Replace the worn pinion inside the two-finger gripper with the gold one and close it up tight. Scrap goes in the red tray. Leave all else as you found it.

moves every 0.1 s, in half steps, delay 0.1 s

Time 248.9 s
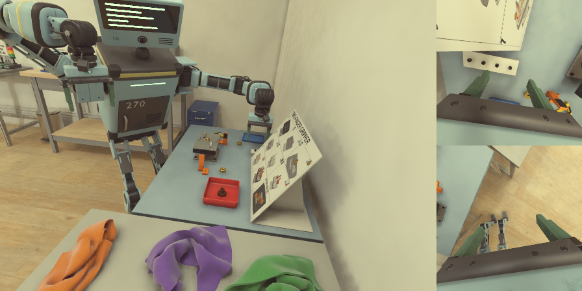C526 R402561434501600499421500439110e328500454 L559615502499600500401499516072e540565577

L560532482500500497463
L531538491
L509526495499500498500
hold
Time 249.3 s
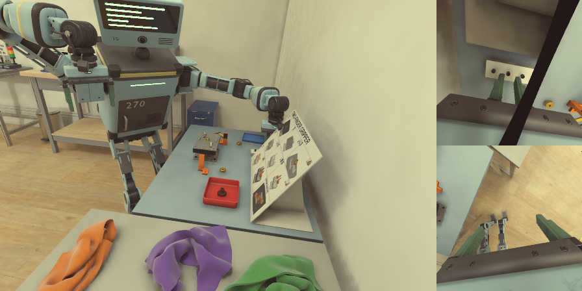C526 R402561434500600499421500439110e328500454 L572622499499600501401499516020e539567568

L499500498
hold
hold
hold
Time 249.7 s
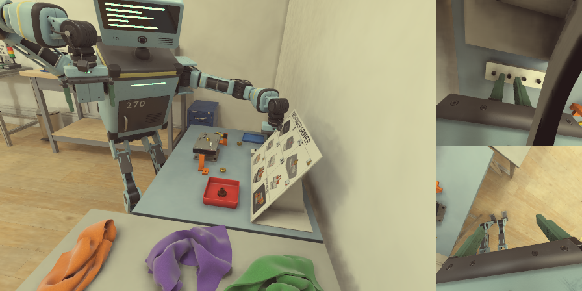C526 R402561434501600499421500439110e328500454 L572623498500600500401500516020e539568568

L500508500
L499516498
L500520497
L502516499
L500510500
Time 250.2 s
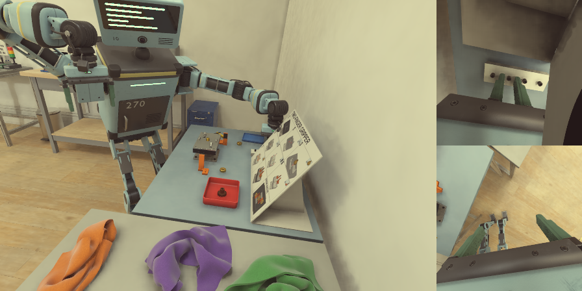C526 R402561434501600499421500439110e328500454 L572625498500600500401500516020e538569568

hold
hold
L500500500500500500480
hold
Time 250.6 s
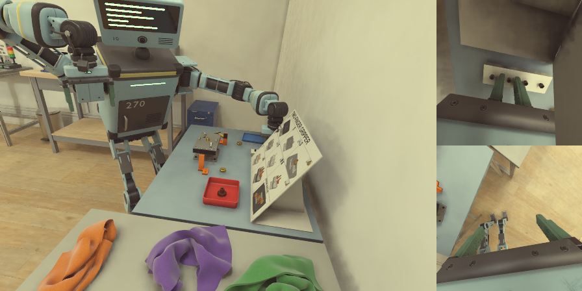C526 R402561434501600499421500439110e328500454 L572627498500600500401500516020e538569568

hold
hold
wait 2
L500480500500498500500
L497460503500492500500
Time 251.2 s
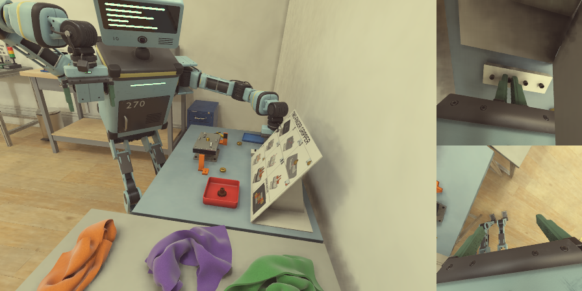C526 R402561434501600499421500439110e328500454 L572627498500600500401500516009e538569568

L476452514500482500500
L450458524500472500500e510482548
L427464508500464500500e508484535
L409472483501462502500
